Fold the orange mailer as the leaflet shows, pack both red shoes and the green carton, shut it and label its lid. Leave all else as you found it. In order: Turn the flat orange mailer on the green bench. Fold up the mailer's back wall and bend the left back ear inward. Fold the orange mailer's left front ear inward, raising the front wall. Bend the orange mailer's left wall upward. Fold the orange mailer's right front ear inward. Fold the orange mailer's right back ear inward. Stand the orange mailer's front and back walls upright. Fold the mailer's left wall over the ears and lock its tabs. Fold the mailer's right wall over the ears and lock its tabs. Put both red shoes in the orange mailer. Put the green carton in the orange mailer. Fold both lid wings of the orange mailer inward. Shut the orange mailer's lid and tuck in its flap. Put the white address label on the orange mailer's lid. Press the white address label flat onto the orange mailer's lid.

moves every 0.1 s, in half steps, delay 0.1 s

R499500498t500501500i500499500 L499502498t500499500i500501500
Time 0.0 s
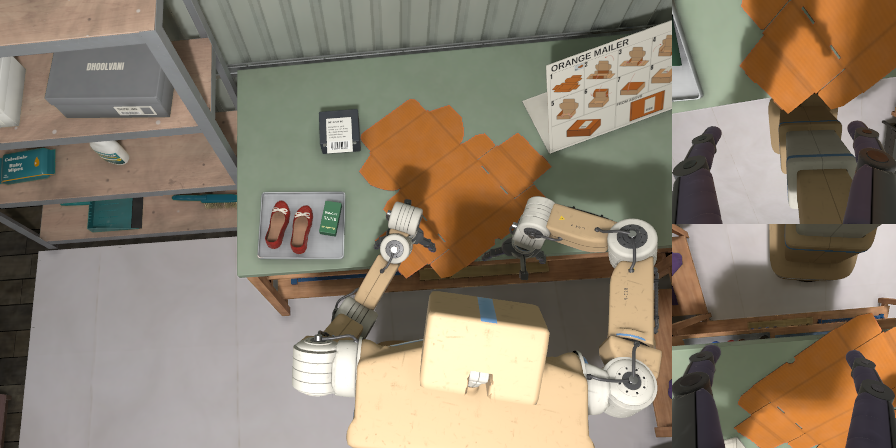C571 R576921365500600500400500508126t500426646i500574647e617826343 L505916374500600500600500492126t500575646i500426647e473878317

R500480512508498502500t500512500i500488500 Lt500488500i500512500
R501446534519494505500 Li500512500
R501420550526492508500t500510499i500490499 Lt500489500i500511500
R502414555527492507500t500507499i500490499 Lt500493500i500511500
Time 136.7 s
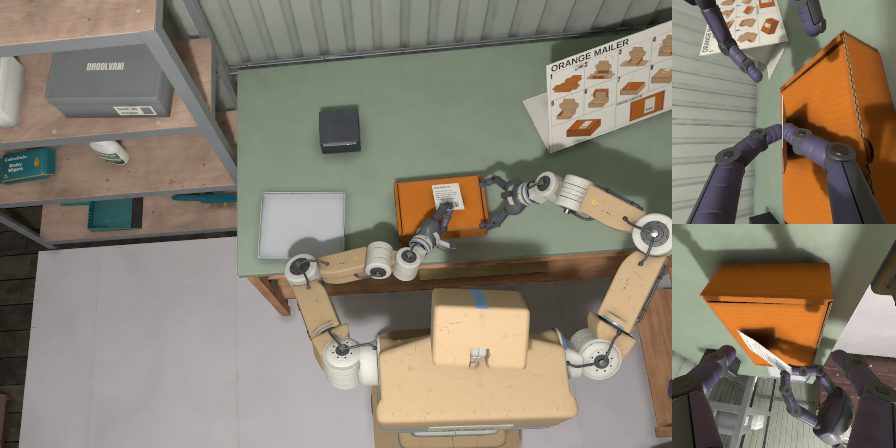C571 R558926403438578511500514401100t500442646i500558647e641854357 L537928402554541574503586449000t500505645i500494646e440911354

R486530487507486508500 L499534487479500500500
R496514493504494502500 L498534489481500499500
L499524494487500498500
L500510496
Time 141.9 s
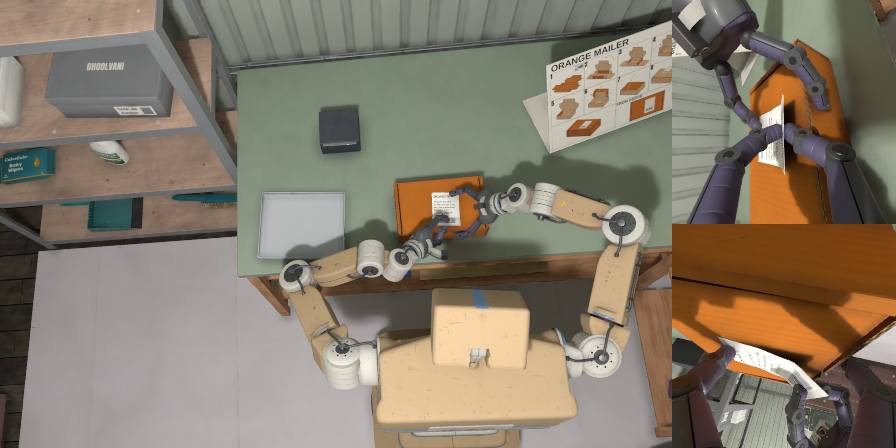C571 R542940404434575510506519402100t500442646i500559646e629863365 L534934395560550563498579439000t500505645i500493646e436913350

Lt500481489
Rt500508501i500496501
R503506494
R507488489
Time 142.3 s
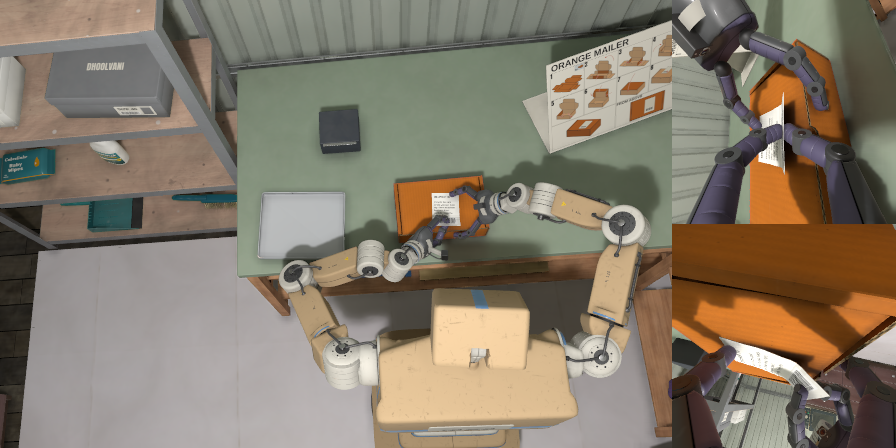C571 R542940404434575510506519402099t500443646i500558647e629863365 L534934395560550563498579439000t500504645i500493646e436913350

R515472486t500506501 L499498498
R529464490t500501501i500499500 L500482504
R537472492t500494500i500502500 L503470512
R525486495t500493499 L506470518505496501500
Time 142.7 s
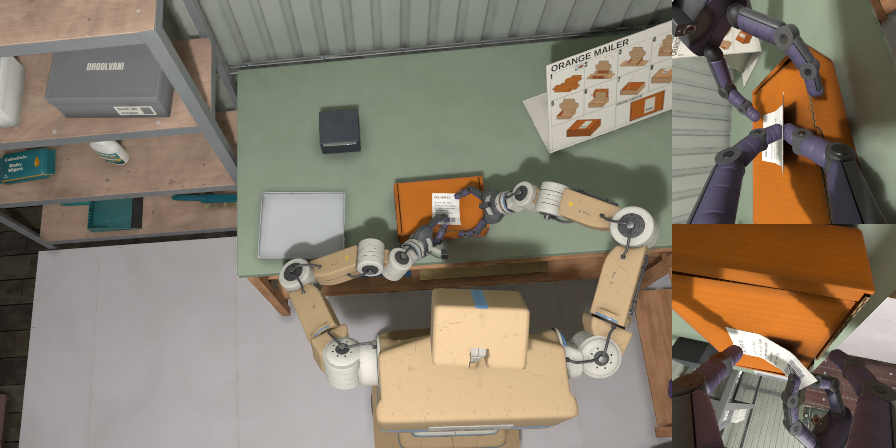C571 R547934402435575509506517402092t500447647i500556647e634859362 L534931396560550563498579439000t500504645i500493646e437910352

L509480520512492500500
R502500499 L514488524521488500500e517520497
Rt500499500 L513496522521486500500e512532488
Ri500501499 L505500513514490501500
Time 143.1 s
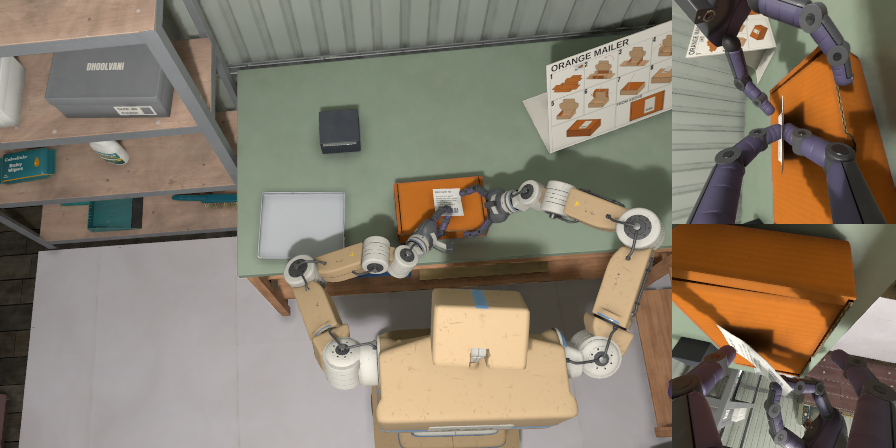C571 R549933402435575509506517402099t500442646i500557647e635859362 L537928402555543572502585448000t500504645i500493646e440912353

hold
hold
hold
L503514494494500497500
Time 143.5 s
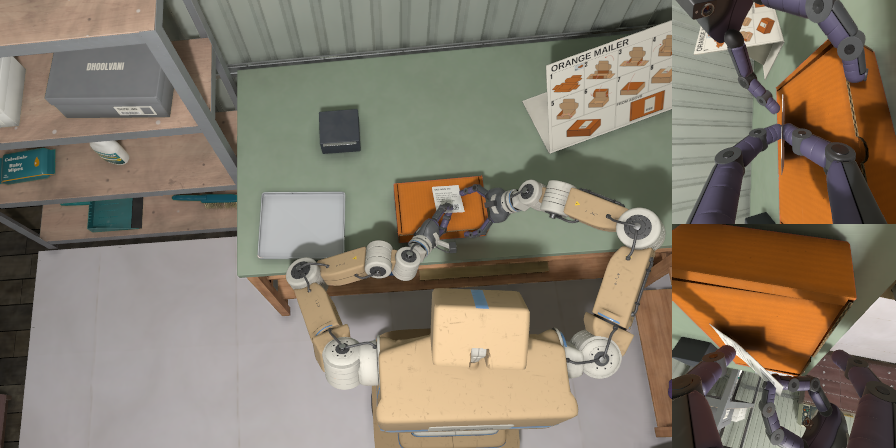C571 R549933402435575509506517402100t500441646i500558646e635858362 L537928402553541574503587450000t500504645i500493646e440914352

R496504498 L503526489485500497500
R474514499 L502534487481500499500
R454524501 L501532490481500499500
R460536503 L500522493
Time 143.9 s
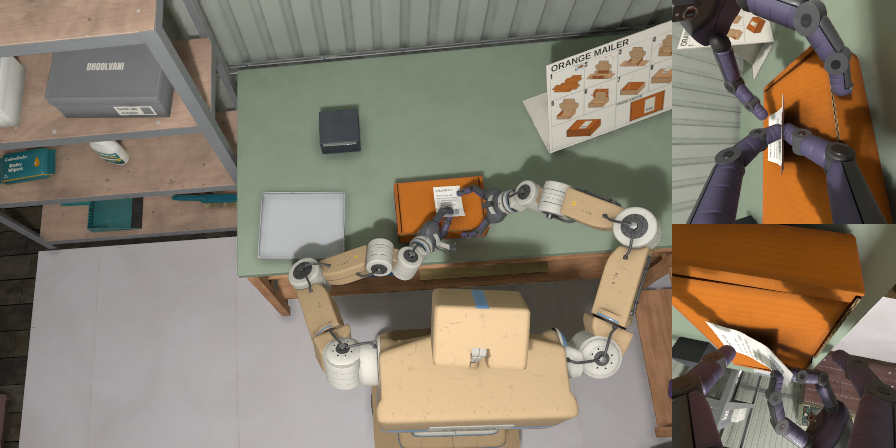C571 R544936402435575508507516402100t500441646i500558646e631860364 L537933400554548569504580440000t500504645i500493646e442915352

R477540504 L501508497496500500500t500486493i500523488
R492528502 L501496502t500495498i500508497
L501486506t500501500i500499500
L501484509t500503500i500497500
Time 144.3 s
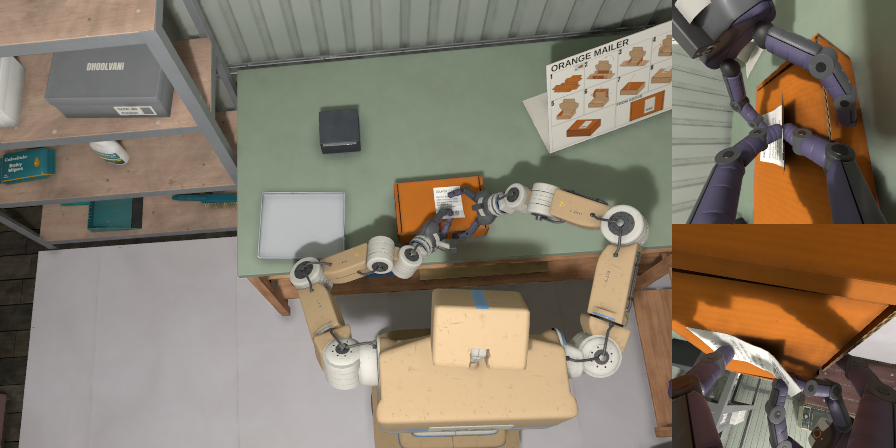C571 R541940403434575510506518402101t500440646i500558646e628863365 L537933400554550568504579439000t500505645i500493647e443914353

L499484510t500505500i500495500
L498482513t500519500i500483500
Rt500502500 L499482510t500529500i500478500
L500488507t500528499i500482500
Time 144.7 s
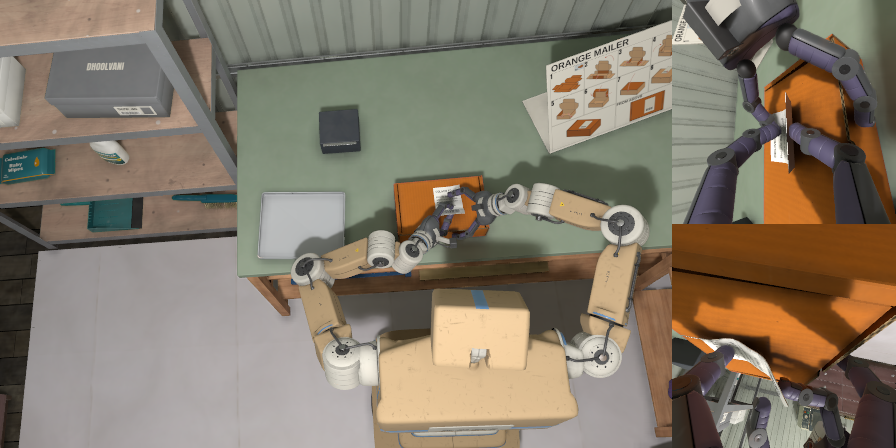C571 R541940403434575510506519402101t500440646i500558646e629863365 L537929403554550568504579439028t500523646i500479647e445911355

Lt500521498
L501500497
Rt500503501 Lt500505499
Lt500501500
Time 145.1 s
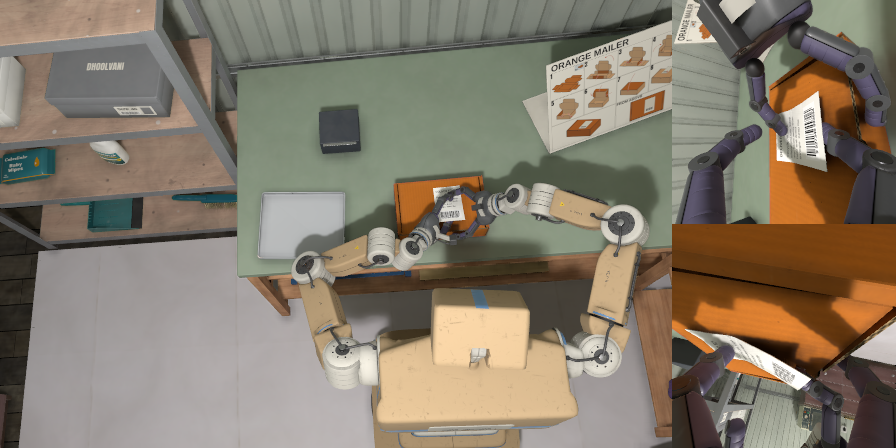C571 R541940403434575510506519402101t500441645i500558646e629863365 L537928404554550568504579439056t500541644i500469647e445910356

Lt500498501
Rt500503501 Lt500496501
Lt500495501
Lt500495501
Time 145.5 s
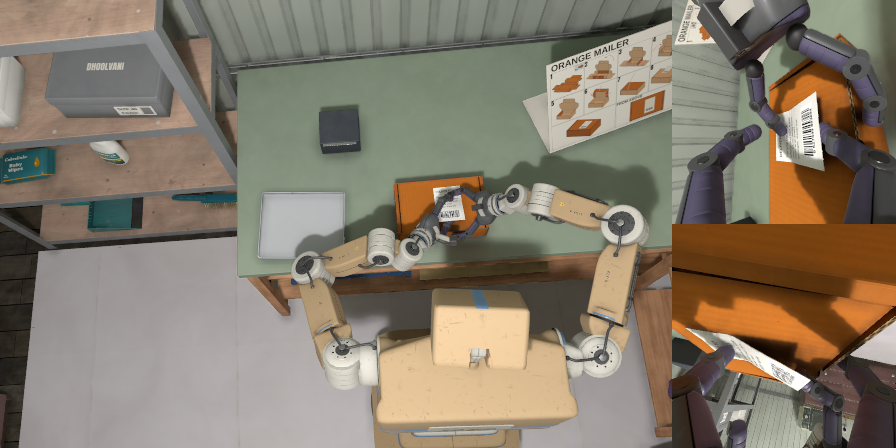C571 R541940403434575510506519402101t500441646i500558646e629863365 L537928403554550568504579439052t500538645i500469647e445910356

Rt500503501 Lt500495501
Lt500495501
hold
Lt500497500
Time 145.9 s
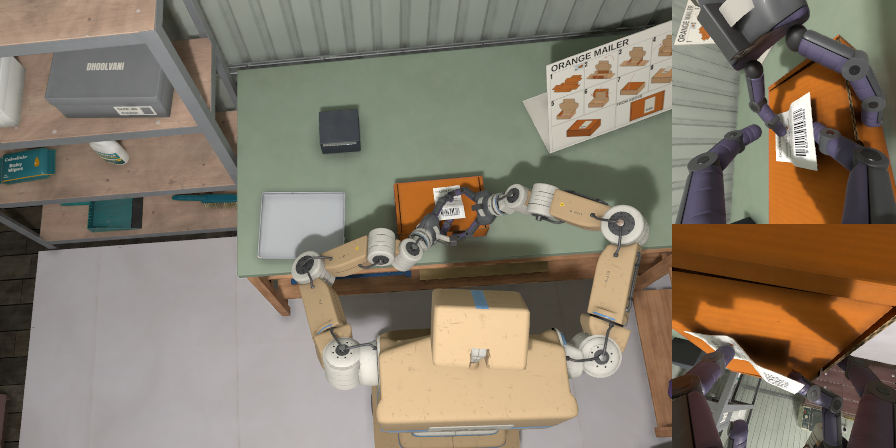C571 R541940403434575510506519402101t500441646i500558646e629863365 L537928403554550568504579439047t500532646i500469647e445910356

Rt500504501
hold
hold
L500502493
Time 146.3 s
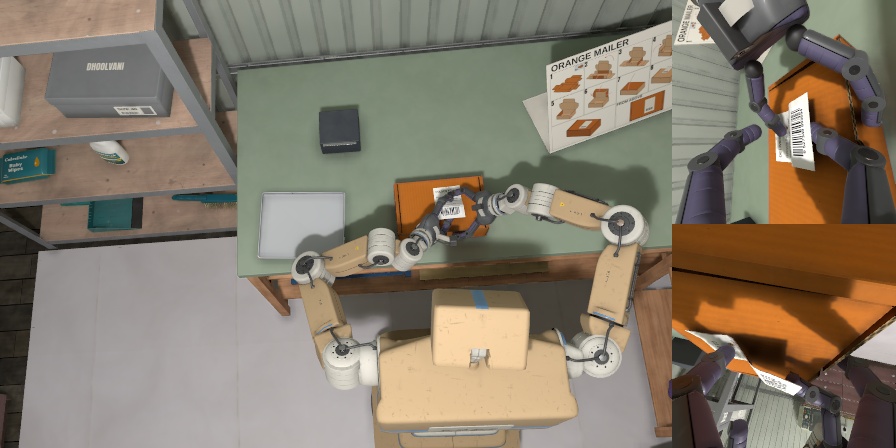C571 R541940403434575510506519402101t500441646i500558646e629863365 L537928403554550568504579439045t500530646i500469647e445910356

L501502486t500501500
L501502486
Rt500504501
hold
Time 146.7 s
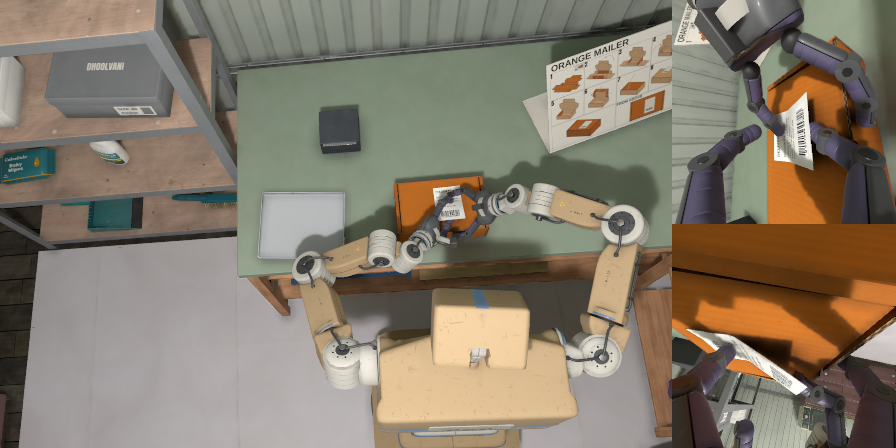C571 R541940403434575510506519402100t500442646i500558646e629863365 L537929402554550568504579439045t500531646i500469647e445910356

hold
R502514496 L501500495t500501500
R502518496
L502500492
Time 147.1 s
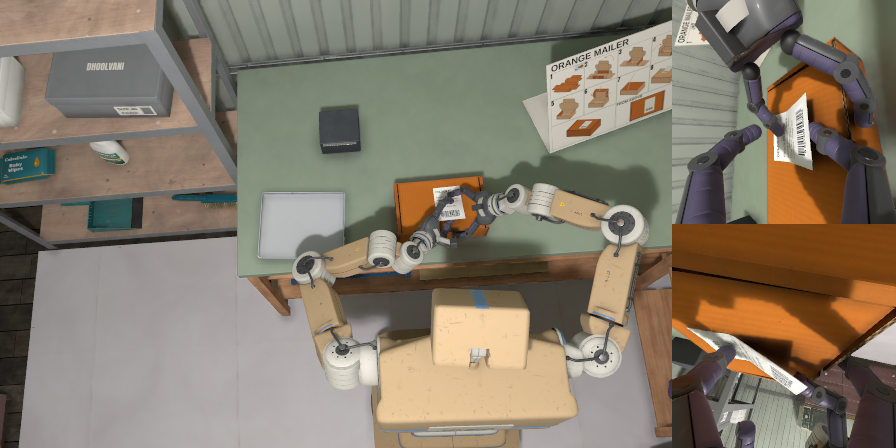C571 R541940403434574511506519402100t500441646i500558646e629864365 L537928402554550568504579439046t500531646i500469647e445910356

R502518496 L500500488t500501499
L501500486t500501499
L502498483
L503498482
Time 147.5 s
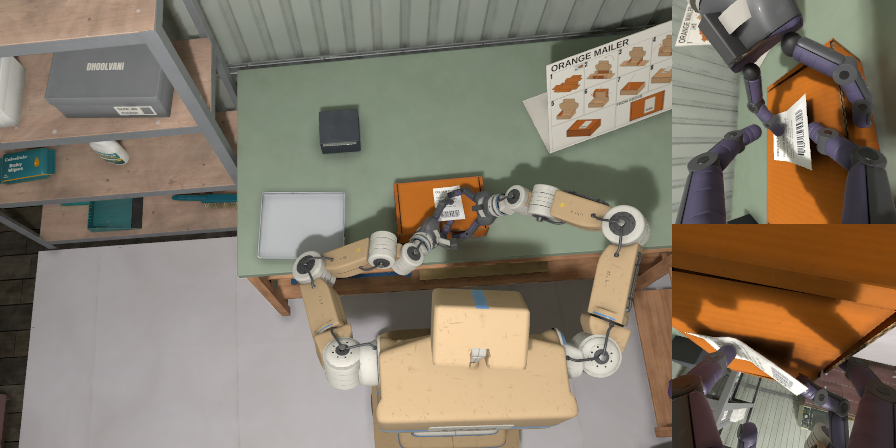C571 R541940403434574511506520402100t500442646i500558646e629864365 L537928401553550568504580439046t500531646i500469647e445910356

Rt500502500 L503498482
Rt500502500
L499502498
Lt500499500
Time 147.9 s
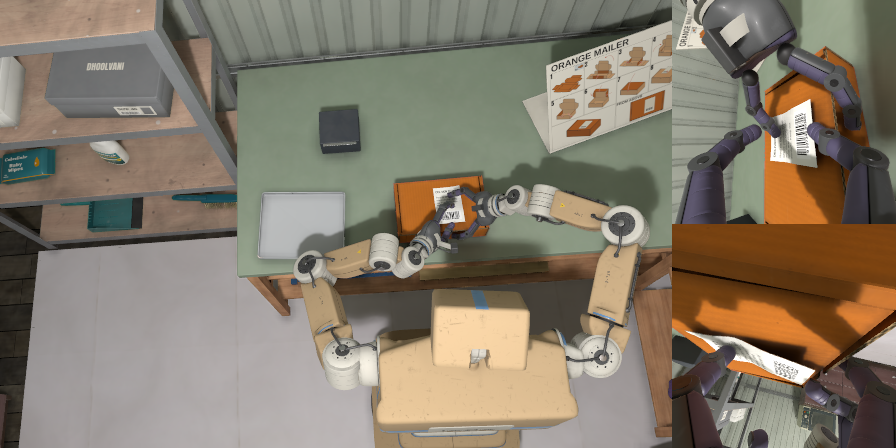C571 R541940403434574511506520402101t500441646i500558646e629864365 L537928398554550568504579439047t500532646i500469647e446910356

hold
Rt500503501
hold
hold
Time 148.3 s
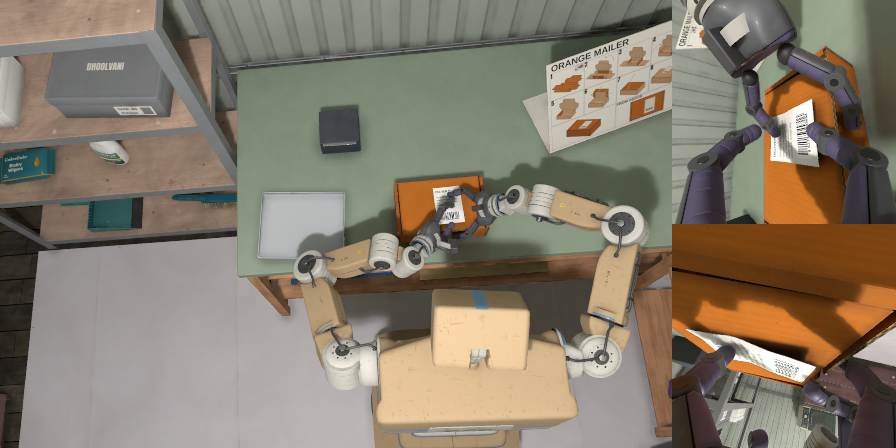C571 R541940403434574511506520402101t500441646i500558646e629864365 L537928398554550568504579439046t500531646i500469647e446910356

hold
hold
hold
hold
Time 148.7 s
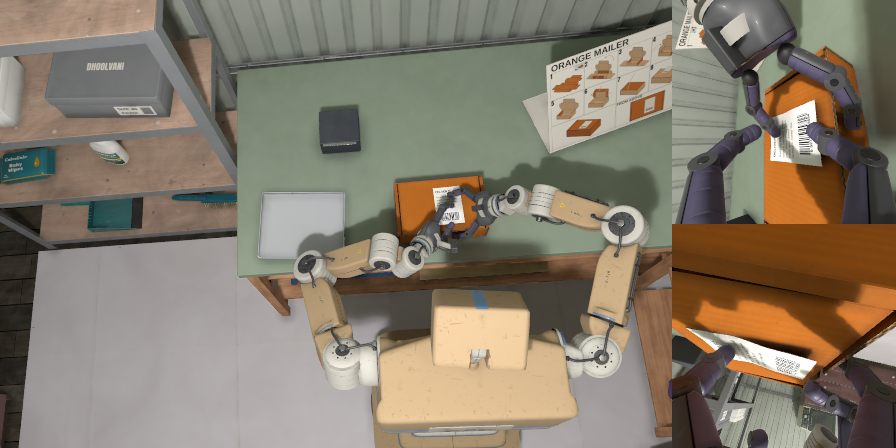C571 R541940403434574511506520402101t500441646i500558646e629864365 L537928398554550568504579439046t500531646i500469647e446910356

hold
hold
Rt500504502 L472494468503500501500
R502512496 L442486444507500500500e453466502
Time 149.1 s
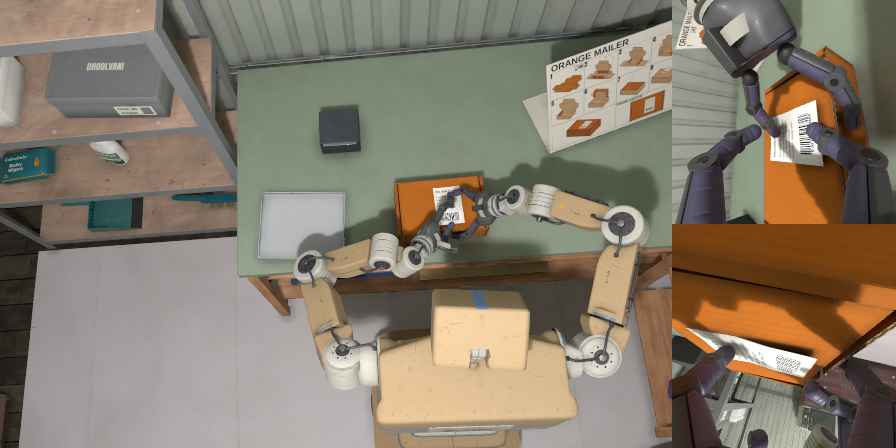C571 R541940403434574511506520402101t500441646i500558646e629864365 L536927396554550568503579439046t500531646i500469647e445909356

R505486493 L420474459513504499500
R507458492 L416468496517508497500
R502440503t500502500e498458489 L412458524520512495500
R498448520t500498499 L411450538525514495500
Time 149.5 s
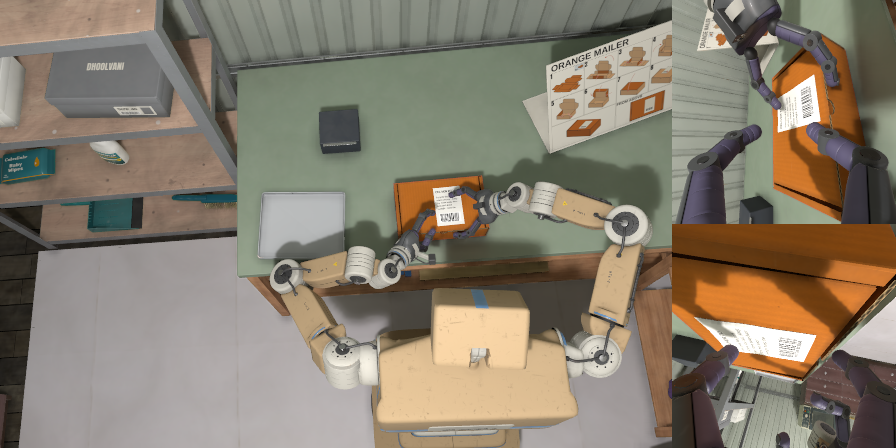C571 R542933403435575509506517402097t500445648i500558646e630859364 L520921393558542570502585448046t500531646i500469647e425910345

R489470557 L409446546527514496500
R482494585t500497499 L416452547527514496500
R480508593 L442468532519510496500
R483516577 L478486510
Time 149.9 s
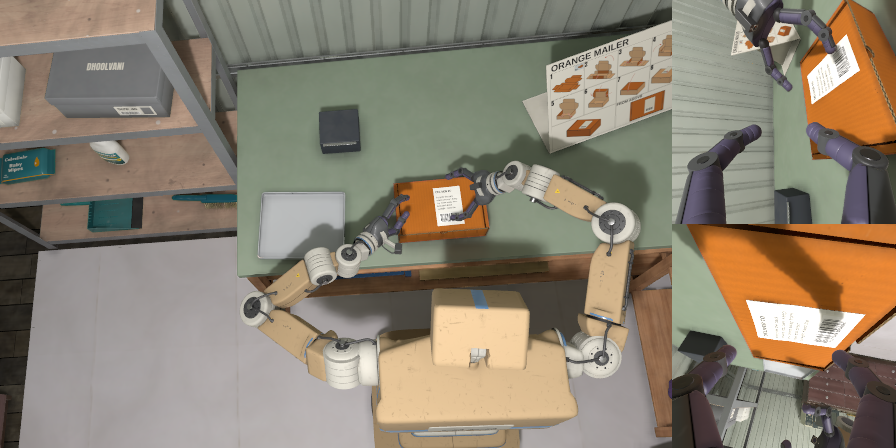C571 R539929415435576508507516402100t500442646i500558646e622859366 L504912402565530570500592461046t500531646i500469647e412909331

R493532551
R498538517
R504516475
R504488447
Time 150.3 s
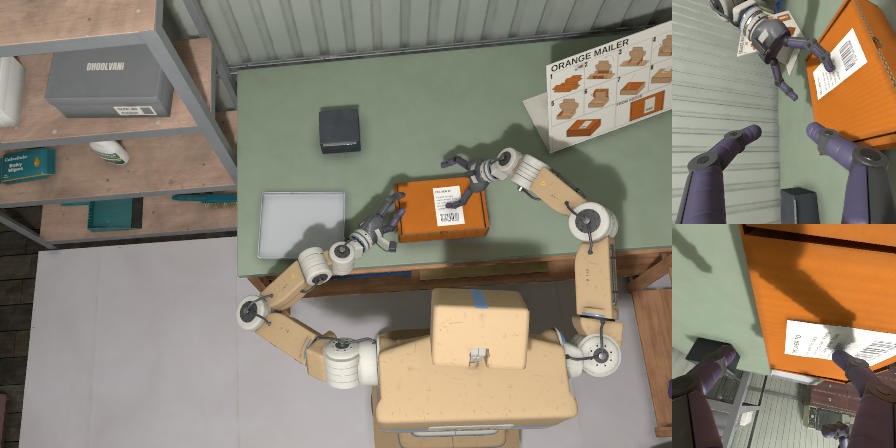C571 R537934422435575508507516402100t500441646i500557646e614865369 L503911402566528570501593462046t500531646i500469647e410909328

R502498448
R503512466
R509482483
R519432489497500499500
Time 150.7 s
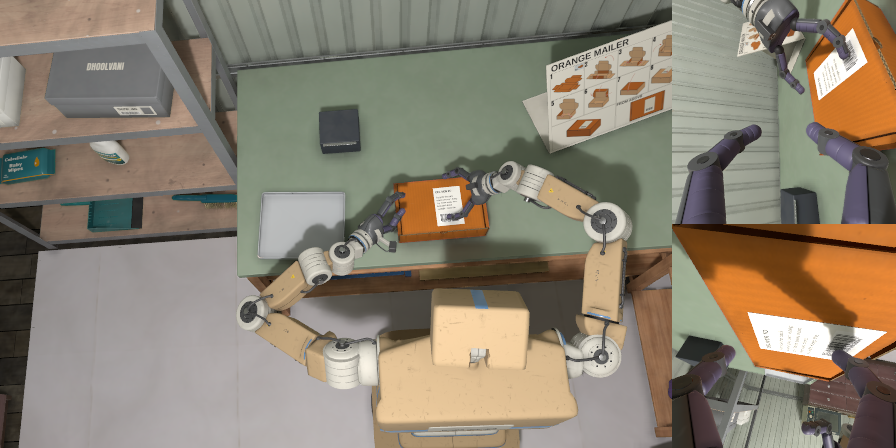C571 R538933415435575509506517402100t500441646i500558646e620862367 L503911402566528570501593462046t500531646i500469647e410909328

R548418483493500495500e532440475
R578436475489500493500e546444468
R597450471486500492500e552452465
R605452469483500491500
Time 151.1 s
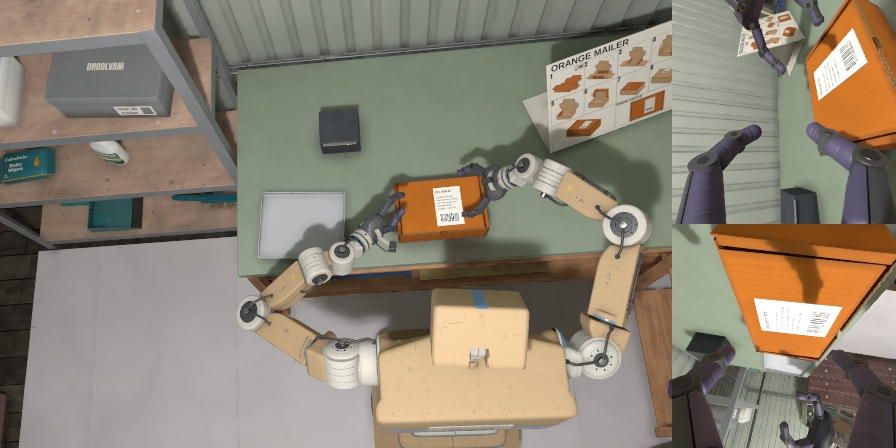C571 R552918411438578504506510401100t500441646i500558646e630851361 L503911402566528570501593462046t500531646i500469647e410909328

R606454468483500491500
R598456470485500490500
R564472479490500494500
hold
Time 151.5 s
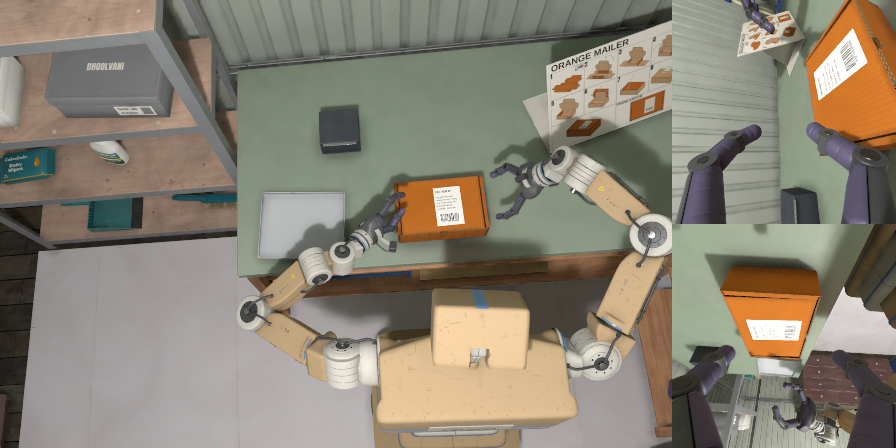C571 R570910406442581498505501400100t500441646i500558646e638844354 L503911402566528570501593462046t500531646i500469647e410909328

hold
R500502500499498498500
R501502497
R501502497
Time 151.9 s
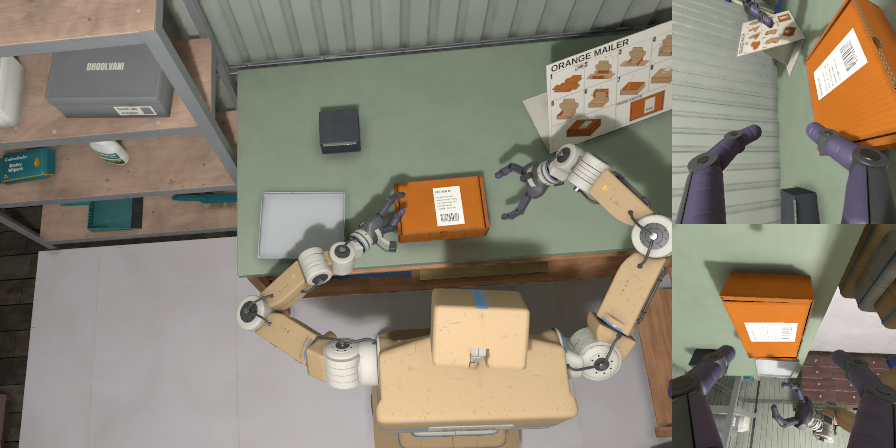C571 R571910406443582496506500400100t500441646i500558646e637844354 L503911402566528570501593462046t500531646i500469647e410909328

hold
hold
hold
hold
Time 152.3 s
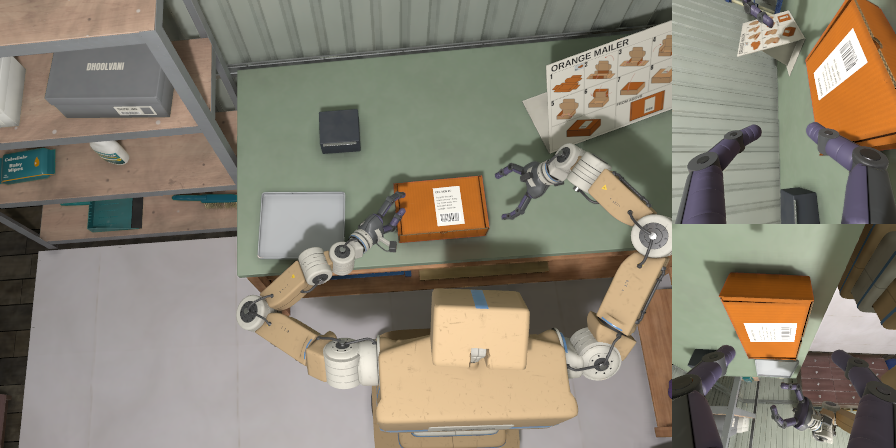C571 R571910406443582496506500400100t500441646i500558646e638844354 L503911402566528570501593462046t500531646i500469647e410909328

hold
hold
hold
hold
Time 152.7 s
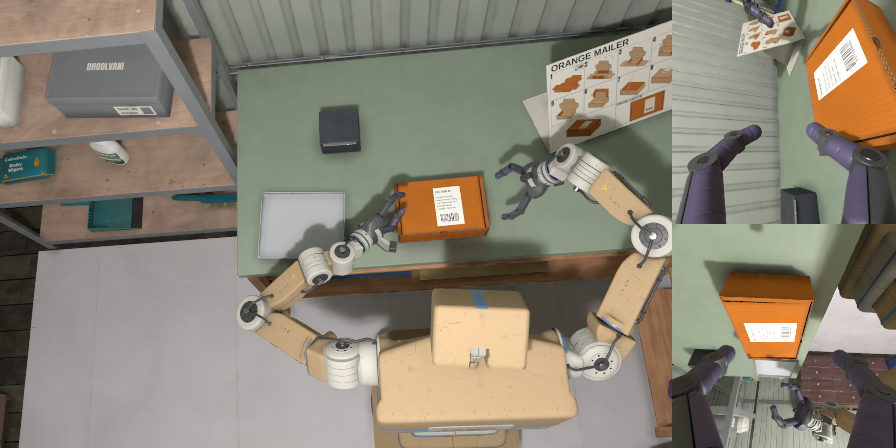C571 R571910406443582496506500400100t500441646i500558646e637844354 L503911402566528570501593462046t500531646i500469647e410909328

done
